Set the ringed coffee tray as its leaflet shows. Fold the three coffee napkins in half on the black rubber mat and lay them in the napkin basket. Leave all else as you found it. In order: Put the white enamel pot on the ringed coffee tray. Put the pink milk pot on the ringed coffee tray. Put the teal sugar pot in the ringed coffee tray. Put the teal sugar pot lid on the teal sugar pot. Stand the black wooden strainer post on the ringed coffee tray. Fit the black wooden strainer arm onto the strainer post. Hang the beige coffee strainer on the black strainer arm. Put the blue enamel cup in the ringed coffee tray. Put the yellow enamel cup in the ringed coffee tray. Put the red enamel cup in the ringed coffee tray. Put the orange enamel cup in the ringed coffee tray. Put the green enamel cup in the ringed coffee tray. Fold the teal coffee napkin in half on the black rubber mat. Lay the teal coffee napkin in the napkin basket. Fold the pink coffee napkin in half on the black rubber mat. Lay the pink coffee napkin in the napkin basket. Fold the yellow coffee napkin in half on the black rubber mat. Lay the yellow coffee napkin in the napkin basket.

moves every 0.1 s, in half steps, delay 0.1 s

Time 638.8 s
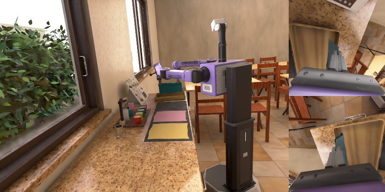C514 R581603776508592538484539409002e659554738 L534603784507592538516462591003e540560680

R503526500 L503524500
L501512498
R500506500
hold
hold
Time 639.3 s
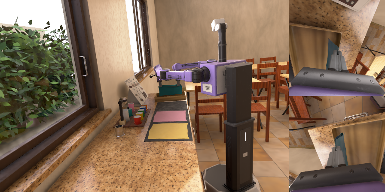C514 R581607776507592538484539409002e659556738 L534607784507592538516461591003e539561680

hold
hold
hold
hold
hold
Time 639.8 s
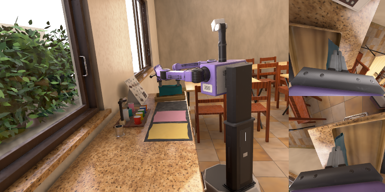C514 R581607776507592538484539409002e659556738 L534607784507592538516461591003e539561680

hold
hold
R500504497 L501504498
R500510494499500502500 L501510496
R499522489496500502500 L498524490497500500500
